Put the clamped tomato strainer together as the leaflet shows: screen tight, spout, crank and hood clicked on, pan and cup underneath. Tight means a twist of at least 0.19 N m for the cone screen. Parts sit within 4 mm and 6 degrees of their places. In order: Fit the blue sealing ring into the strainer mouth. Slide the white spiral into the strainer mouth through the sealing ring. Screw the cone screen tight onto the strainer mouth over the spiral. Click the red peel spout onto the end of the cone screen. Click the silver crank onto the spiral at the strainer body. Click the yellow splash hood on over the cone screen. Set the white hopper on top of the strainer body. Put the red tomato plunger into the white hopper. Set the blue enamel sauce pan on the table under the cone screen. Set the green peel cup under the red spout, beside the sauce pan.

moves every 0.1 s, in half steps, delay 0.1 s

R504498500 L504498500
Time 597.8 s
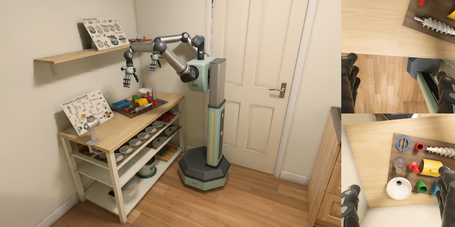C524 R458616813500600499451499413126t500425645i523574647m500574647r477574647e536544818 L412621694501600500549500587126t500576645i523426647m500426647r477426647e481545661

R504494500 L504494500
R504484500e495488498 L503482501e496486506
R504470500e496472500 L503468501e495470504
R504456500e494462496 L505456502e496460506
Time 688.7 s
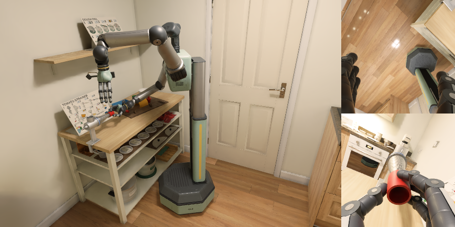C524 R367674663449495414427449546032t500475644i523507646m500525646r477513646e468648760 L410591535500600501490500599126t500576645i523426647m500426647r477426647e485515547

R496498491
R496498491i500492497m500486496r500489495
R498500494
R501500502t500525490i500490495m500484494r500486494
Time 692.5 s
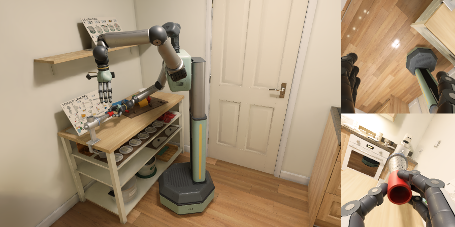C524 R366673661450496414427449545032t500477644i523508646m500526646r477513646e467648760 L410591535500600501490499599126t500576645i523426647m500426647r477426647e485515547

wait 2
Rt500522491i500488494m500487496r500487495
Rt500508497i500496498m500495499r500496498
Rt500499500i500501500m500501500r500501500
hold
Ri500501500m500501500r500501500
Rt500499500i500501500
Rt500498500i500503500m500503500r500503500
Rt500493500i500509500m500507500r500509500
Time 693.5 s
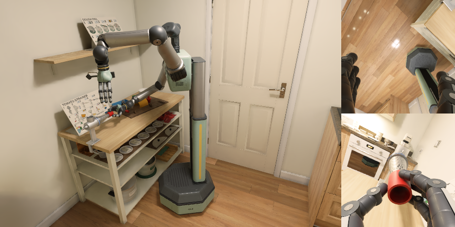C524 R366673661450496414427449545037t500474644i523510647m500529647r477516647e467648760 L410591535500600501490500599126t500576645i523426647m500426647r477426647e485515547

Rt500489500i500518499m500510500r500518499
Rt500488500i500524499m500511500r500521499
Ri500518500m500507500r500513500
Rt500496500i500510500m500502500r500505500
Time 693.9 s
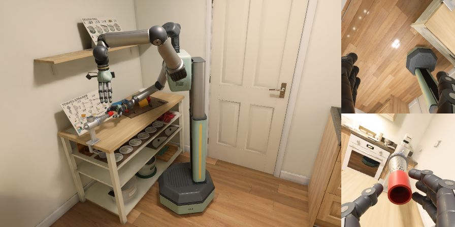C524 R366673661450496414427449545059t500463645i523532646m500540647r477535646e467648760 L410591535500600501490500599126t500576645i523426647m500426647r477426647e485515547

R504498505t500499501m500499500
R513500523t500501500m500498500
R523504545t500502500m500497500
R541502568503498501500i500500501m500497500
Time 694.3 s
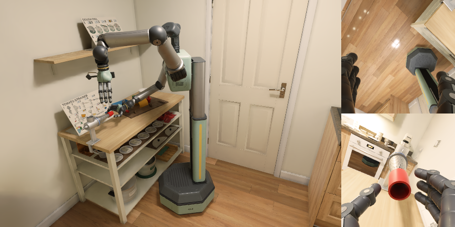C524 R369674666450496414427448545059t500462645i523535646m500538647r477536646e470647763 L410591535501600501490499599126t500576645i523426647m500426647r477426647e485515547

R557500583506494504500m500497500
R570500593514486508500i500499500m500497500
R577498595523480510500m500498500
R579496594526476512500
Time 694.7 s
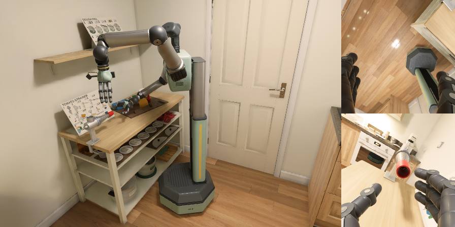C524 R383674685458504410426440532055t500463645i523535647m500535647r477536646e479636781 L410591536500600501490499599126t500576645i523426647m500426647r477426647e485515547

R583496593526474512500
R583496593528476511500
R583494593528476511500
R582494591526474512500
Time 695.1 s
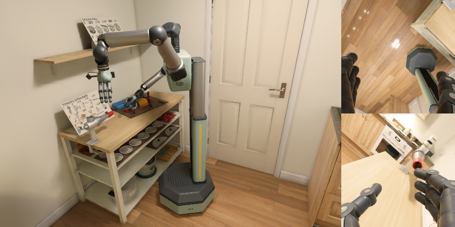C524 R401674705473521406428430505054t500463645i523534646m500535647r477536646e484614797 L410591536500600501490500599126t500576645i523426647m500426647r477426647e485515547

R583494593527474513500
R583496593528476513500
R584496592528476511500
R584494590526476512500
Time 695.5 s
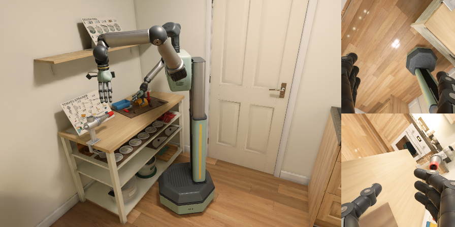C524 R420674726487539409437426477054t500463645i523534646m500535647r477536646e484587805 L410591536500600500490500599126t500576645i523426647m500426647r477426647e485515547

R584492590526476512500
R583494588528476511500e486390492
R582494586528476511500e488406485
R583494588528474513500e493412481
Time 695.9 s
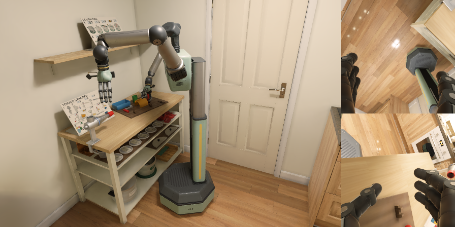C524 R438673746499557418450429451054t500463645i523534646m500535647r477536646e481561804 L410591536500600500490500599126t500576645i523426647m500426647r477426647e485515547

R582496586528476511500e487420477
R576494582525478510500
R570496572523480508500
R552496553517484506500
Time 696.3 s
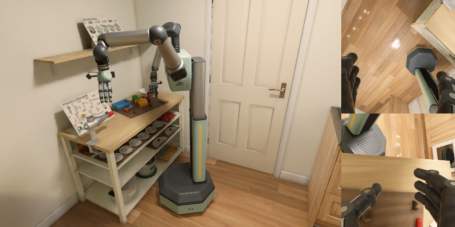C524 R454673764506572431465437431054t500463645i523534646m500535647r477536646e479546799 L410591536500600500490500599126t500576645i523426647m500426647r477426647e485514547

R534496534510490505500
R516498515505496502500
hold
R502500499
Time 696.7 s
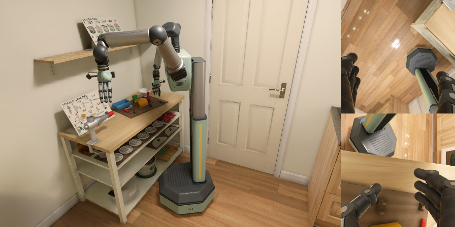C524 R459673769507576435470440426054t500463645i523534646m500535647r477536646e478542797 L410591536500600500490500599126t500576645i523426647m500426647r477426647e485515547

hold
hold
hold
R503498497
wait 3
